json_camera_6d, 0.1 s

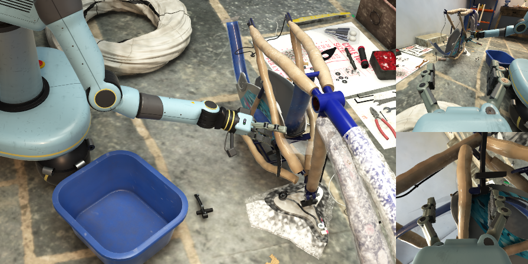R 244 7 1702, 95 25 18, -23 18 96, 104. L -236 -557 2091, 64 61 -47, -76 38 -53, 104. Camera 1495, 5 -71 -70
{"right": {"position": [0.244, 0.007, 1.702], "rotation": [-0.211, 0.951, -0.226, -0.227, 0.177, 0.958], "gripper": 0.104}, "left": {"position": [-0.236, -0.557, 2.091], "rotation": [0.145, -0.696, -0.703, -0.757, 0.380, -0.532], "gripper": 0.104}}

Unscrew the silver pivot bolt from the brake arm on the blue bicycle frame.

{"right": {"position": [0.241, 0.006, 1.701], "rotation": [-0.210, 0.950, -0.231, -0.224, 0.183, 0.957], "gripper": 0.104}, "left": {"position": [-0.236, -0.557, 2.091], "rotation": [0.145, -0.696, -0.703, -0.757, 0.380, -0.532], "gripper": 0.104}}
